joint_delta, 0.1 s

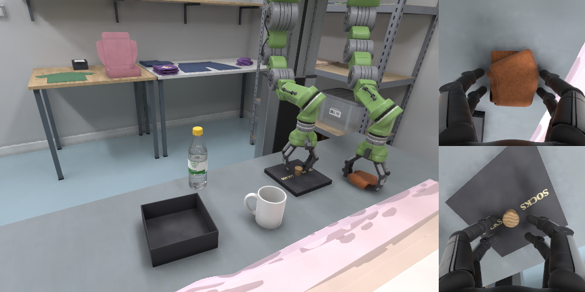R joints 9 -17 65 49 138 121 -122, 482 -259 43, -1 0 -100, -31 -95 1, 48, tips 19 -32 146, 18 32 146, -18 31 147, -18 -31 147. L joints -26 40 8 40 34 -106 -96, 584 -47 21, -1 0 -100, 91 41 0, 94, tips 18 55 147, 18 -55 147, -18 -55 147, -18 55 147. Torso joints 703. Base. Camera 1217 -775 538, -86 25 -45, 26 97 3

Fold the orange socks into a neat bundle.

R500504484502511480511501t500500500i500500500m500501500r500500500 L501507490492492520491502t500501500i500499500m500499500r500501500
